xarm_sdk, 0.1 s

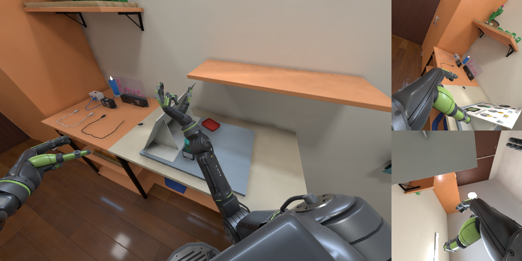R 544 -159 397, 58 -35 74, 37 92 15, 88, tips 15 -5 124, 23 98 125, 6 98 125, -10 41 66, -22 39 60. L 488 188 306, 58 -75 -32, -79 -62 3, 96, tips 15 10 124, 23 -102 125, 6 -103 125, -10 -40 66, -22 -39 59. Base. Head -25 42. Camera 98 -33 608, 67 -31 -67, -42 -91 0
right.set_servo_cartesian([543.9, -159.4, 396.8, 11.2, 41.2, -14.8])
right.set_gripper_position(776)
right.move_thumb(15.2, -4.6, 124.4)
right.move_index(23.4, 98.1, 125.3)
right.move_middle(6.0, 97.9, 125.3)
right.move_ring(-10.0, 40.6, 65.9)
right.move_little(-21.7, 39.0, 59.9)
left.set_servo_cartesian([487.6, 188.3, 306.2, 174.1, -71.5, -46.3])
left.set_gripper_position(850)
left.move_thumb(15.1, 9.6, 123.8)
left.move_index(23.2, -102.3, 125.5)
left.move_middle(6.1, -103.3, 125.3)
left.move_ring(-9.9, -40.1, 66.4)
left.move_little(-21.7, -38.8, 59.3)
base.move(0.0, 0.0, 0.0)
head.move(-24.7, 42.2)

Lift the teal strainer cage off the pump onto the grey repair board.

right.set_servo_cartesian([554.8, -179.2, 377.4, 39.8, 49.0, 14.2])
right.set_gripper_position(778)
right.move_thumb(15.3, -4.9, 124.8)
right.move_index(24.1, 97.9, 125.9)
right.move_middle(6.0, 98.1, 125.3)
right.move_ring(-10.0, 40.6, 66.0)
right.move_little(-21.5, 39.0, 60.0)
left.set_servo_cartesian([488.9, 146.4, 277.6, 170.0, -71.4, -44.2])
left.move_thumb(15.1, 9.7, 124.2)
left.move_index(23.2, -103.2, 125.4)
left.move_middle(6.1, -103.2, 125.3)
left.move_ring(-10.0, -40.6, 66.3)
left.move_little(-21.5, -38.8, 59.1)
